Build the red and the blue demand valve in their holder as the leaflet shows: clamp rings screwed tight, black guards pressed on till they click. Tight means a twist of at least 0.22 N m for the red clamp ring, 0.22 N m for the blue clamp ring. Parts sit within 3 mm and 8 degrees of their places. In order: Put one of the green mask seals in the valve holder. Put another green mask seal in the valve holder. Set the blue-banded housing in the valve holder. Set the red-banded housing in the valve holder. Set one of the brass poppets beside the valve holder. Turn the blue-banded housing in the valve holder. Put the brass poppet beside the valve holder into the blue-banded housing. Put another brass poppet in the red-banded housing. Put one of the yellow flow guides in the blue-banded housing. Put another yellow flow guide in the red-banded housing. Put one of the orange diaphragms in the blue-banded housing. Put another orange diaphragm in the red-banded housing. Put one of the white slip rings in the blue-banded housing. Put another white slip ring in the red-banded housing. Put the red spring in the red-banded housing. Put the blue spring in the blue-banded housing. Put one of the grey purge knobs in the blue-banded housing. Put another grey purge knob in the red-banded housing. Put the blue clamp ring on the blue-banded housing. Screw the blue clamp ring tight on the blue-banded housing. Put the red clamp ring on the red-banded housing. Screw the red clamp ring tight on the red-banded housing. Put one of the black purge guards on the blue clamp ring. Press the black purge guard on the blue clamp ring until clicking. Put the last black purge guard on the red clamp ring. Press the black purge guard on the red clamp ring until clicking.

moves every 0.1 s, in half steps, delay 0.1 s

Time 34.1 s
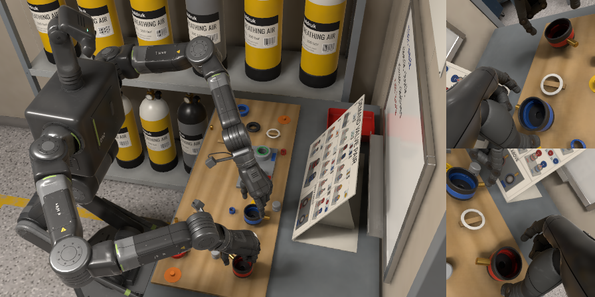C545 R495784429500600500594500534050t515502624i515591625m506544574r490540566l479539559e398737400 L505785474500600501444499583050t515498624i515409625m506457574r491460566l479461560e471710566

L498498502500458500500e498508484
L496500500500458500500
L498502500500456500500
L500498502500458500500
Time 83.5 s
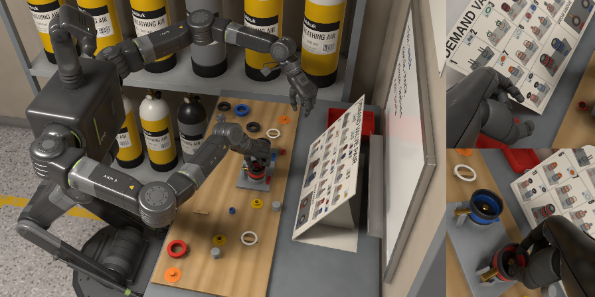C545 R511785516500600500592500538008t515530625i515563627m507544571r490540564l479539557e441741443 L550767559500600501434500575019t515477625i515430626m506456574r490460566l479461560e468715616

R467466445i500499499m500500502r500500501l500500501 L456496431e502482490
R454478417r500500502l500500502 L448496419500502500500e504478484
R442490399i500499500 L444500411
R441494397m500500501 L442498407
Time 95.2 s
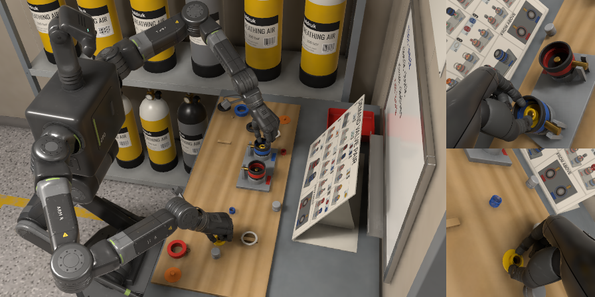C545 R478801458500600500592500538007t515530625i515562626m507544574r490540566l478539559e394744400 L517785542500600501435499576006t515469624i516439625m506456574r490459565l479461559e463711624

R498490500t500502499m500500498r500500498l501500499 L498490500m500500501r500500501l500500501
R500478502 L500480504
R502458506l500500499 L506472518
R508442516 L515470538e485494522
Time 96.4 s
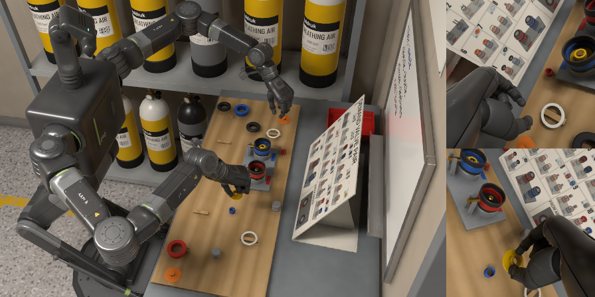C545 R494779486499600500592501538008t515530624i515562626m507544572r490540564l478539558e420738414 L533782577500600500435499576007t515469625i516438625m506456575r490460566l479461560e455717637

R552490599 L534540577
R552496599 L527544557
R546502589 L513540532
R538506573 L506530512
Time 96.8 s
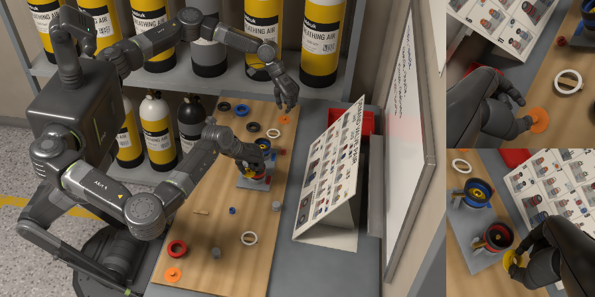C545 R505777507499600500592501538008t515530624i515562626m507544572r490540564l478539558e435737431 L540790591499600500435499576007t515469625i516438625m506456575r490460566l479461560e456723637

R525510549 L500514502
R513510528
R504506512
R500502504 L496496498
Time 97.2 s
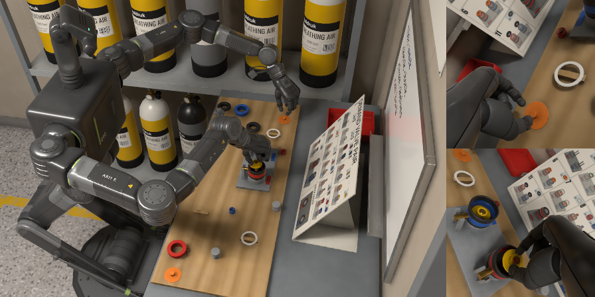C545 R510780516499600500592501538008t515530624i515562626m507544572r490540564l478539558e441738442 L541794592500600501435499576007t515469625i516438625m506456575r490460566l479461560e456726637

hold
hold
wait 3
R498496496 L496496498
hold
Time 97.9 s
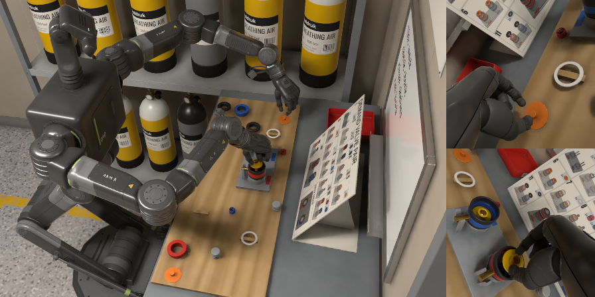C545 R510780516500600500592500538008t515530624i515562626m507544572r490540564l478539558e441739443 L541794592500600501435499576007t515469625i516438625m506456575r490460566l479461560e456726637

R496496496
L498496498
hold
hold
R500502500 L498502498t500505500i499494500
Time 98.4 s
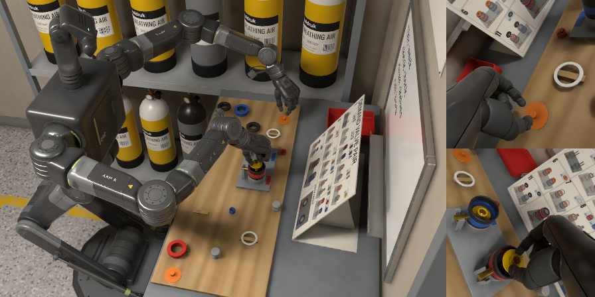C545 R510780516500600500592500538008t515530624i515562626m507544572r490540564l478539558e441739442 L541793592500600501435499576007t515469625i516438625m506456575r490460566l479461560e456726637

R502504500 L500510498
R502508500 L500518498
R500510500e502498504 L498522498t500502500
R498514500 L498522498
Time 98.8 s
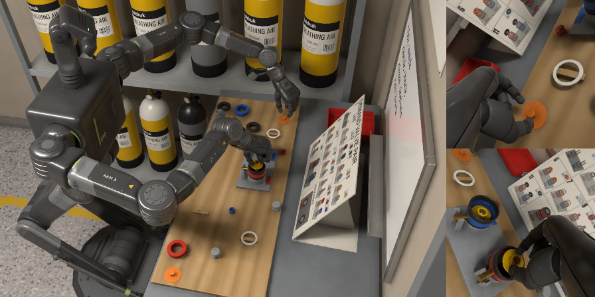C545 R511781516500600500592500538008t515530624i515562626m507544572r490540564l478539558e441739443 L541796592500600501435499576015t515474625i515432625m506456575r490460566l479461560e457727636

R498512498 L498518498
R498510498 L496514500
R498506498 L498508500
R498506500
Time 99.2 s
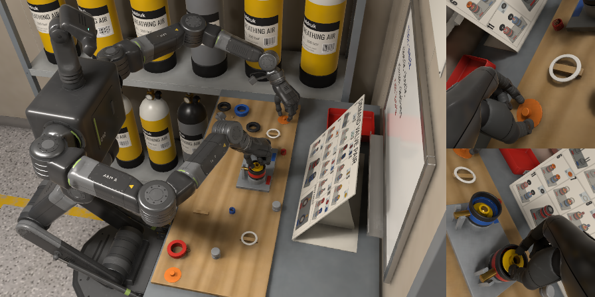C545 R511784516500600500592500538008t515530624i515562626m507544572r490540564l478539558e441740443 L541800592500600501435499576015t515475624i515432625m506456575r490460566l479461560e457729636

hold
R498500498
L496498498
hold
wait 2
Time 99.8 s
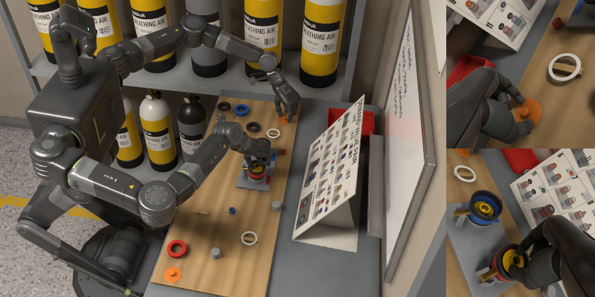C545 R511785516500600500592500538008t515530624i515562626m507544572r490540564l478539558e441740443 L541801592500600501435499576015t515475625i515432625m506456575r490460566l479461560e457729635

Rt500501500i500498500
Rt499500500i500499500
R496498500t500499500i500501500
Rt500498500i500502500
Rt501498500i500503500
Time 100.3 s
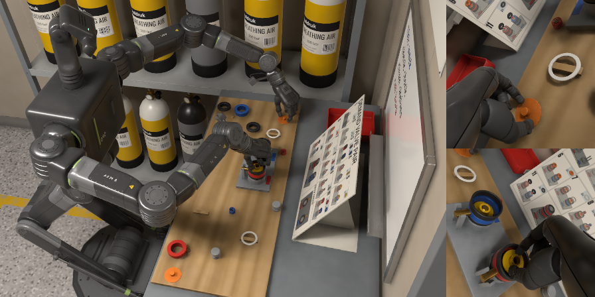C545 R511785516500600500592500538009t515529625i515562626m507544572r490540564l478539558e441740443 L541801592500600501435499576015t515475624i515432625m506456575r490460566l479461560e457729635

R498498498t500497500i499504500
Rt500497500i499505500
Rt500496500
Ri500505500
Ri499506500
Rt500495500i499507500
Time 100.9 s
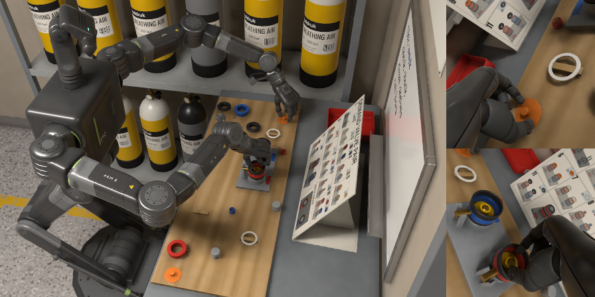C545 R511785516500600500592500538011t515528624i515564625m507544572r490540564l478539558e441740443 L541801592500600501435499576015t515475624i515432625m506456575r490460566l479461560e457729635

hold
Rt500494501i499508501
Rt500499501i500503501m500500502r500500502l500500501
Ri500501501m500500501r500500501
Rt500501500i500499500m500500499r500500499l501500500 Lt500496500i500502500
Rt500503500i500498500m500500497r500500498l501500498 Lt500494500i500504500
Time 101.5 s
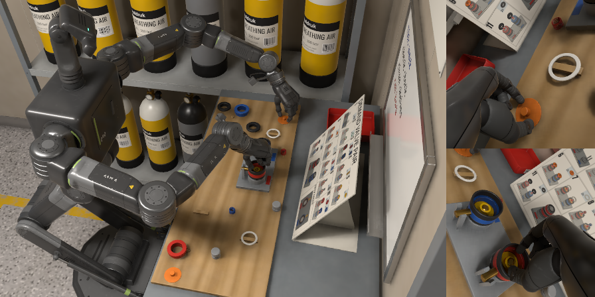C545 R511785516499600500592501538011t515528624i516565625m507544573r490540565l478539559e441740443 L541801592500600501435499576015t515475624i515432625m506456575r490460566l479461560e457729635

Ri500497500r500500497 Li500504500
Rt500503500m500500497l500500498 Lt500495500i500505500
Rt499499500i499501500m499500501r500500501l500500501 Lt500495500i500505500
Rt499500500i500499500m499500504r500500503l500500503 Lt500495500i501505500
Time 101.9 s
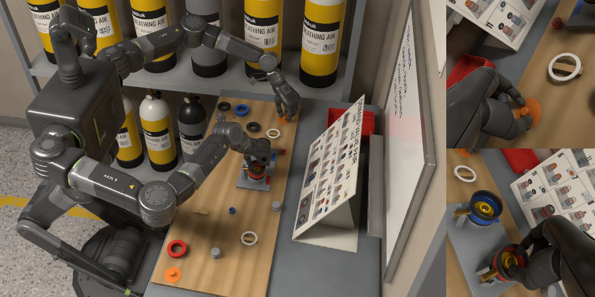C545 R511785516500600500592500538007t515531624i516562625m507544570r490540563l479539557e441740443 L541801592500600501435499576007t515468625i515436625m506457575r490460566l479461560e457729635

Rt500503499i500497499m500500502r500501501l500500501 Lt500496500i501505500
Rt500498500i499503500m500500502r500500502l500500502 Lt500498499i500502499m500500499
R498492498t500494501i499507501m500500502 L498490498t500496498i500504498m500500497r500500498l500500498
R498486498 L498482498r500500497
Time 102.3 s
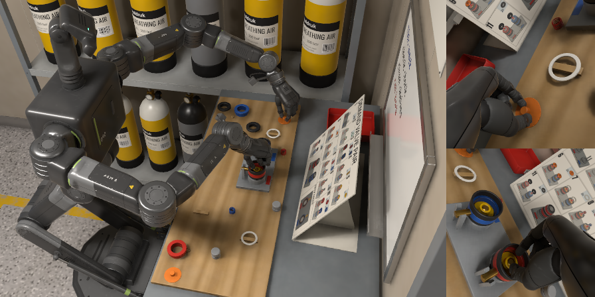C545 R511785516500600500592500538006t515532623i515562625m506543573r490540565l479539559e441740443 L541801592500600501435499576003t515466625i516440626m506456575r490460566l479461560e457729635

R492478490500504500500 L496464494t501494499i501505499m500500497r500500497l500500497
R482474480500512500500i500502500 L492446490m500500497r500500497
R467476461500522500500 L481428470m500500497l500499498
R453482443500530500500 L469422445
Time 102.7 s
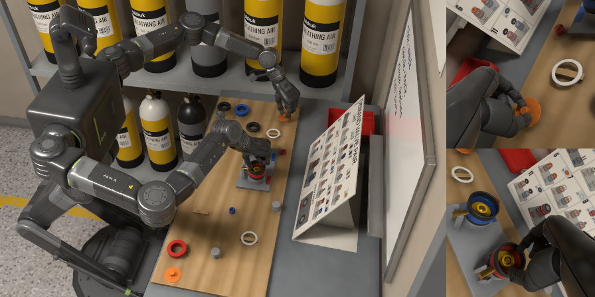C545 R510782515499600500594500535015t515526625i515568626m506544575r490540566l479539560e441739441 L541795591500600501435500576002t515465625i516440625m506456571r490460563l478460557e456727636

R446488431500536500500 L458430423e496458502
R444492427500538500500 L454442409e500456494
R442496427500540500500 L450458399m500500499r500499499l501500499e506460486
R442498427498540500500 L447470397e512468480
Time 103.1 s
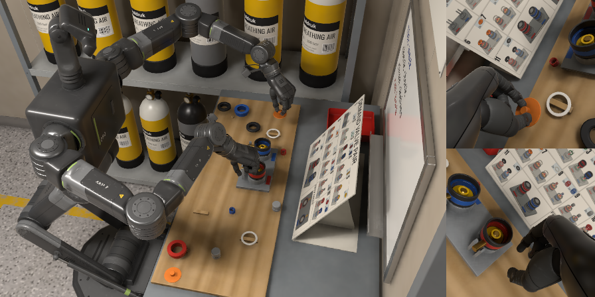C545 R500779502500600501599500512015t515525625i515568626m506544575r490540566l479539560e435738430 L534782578500600501435500576002t515465625i516440625m506456569r490460562l478460556e455718637

R442498427498540502500 L445480395e515472472
R444498427500538502500 L447486397498500500500e521472465
R444500427500538502500 L450494403
R442502425500538502500 L454502415
